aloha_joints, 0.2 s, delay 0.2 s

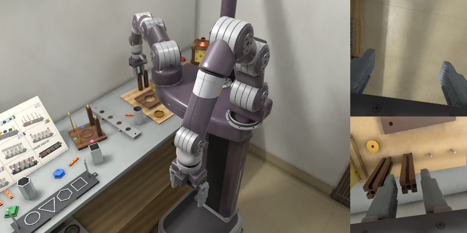R joints 117 76 13 50 0 41 -24, -174 -652 123, 1 0 -100, 100 -5 0, 36. L joints 4 16 22 113 0 29 -4, 387 208 333, 0 0 -100, 0 100 0, 94. Torso joints 896. Base. Camera 817 556 1108, -56 -52 -65, -67 74 -1
[0.064, 0.271, 0.387, 1.980, 0.000, 0.505, -0.064, 1.00, 2.041, 1.319, 0.225, 0.879, 0.005, 0.723, -0.422, 0.38, 0.896, 0.000, 0.000, 0.000]

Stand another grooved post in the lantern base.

[0.063, 0.271, 0.387, 1.980, -0.001, 0.504, -0.062, 1.00, 2.042, 1.329, 0.223, 0.871, 0.005, 0.721, -0.423, 0.00, 0.896, 0.000, 0.000, 0.000]
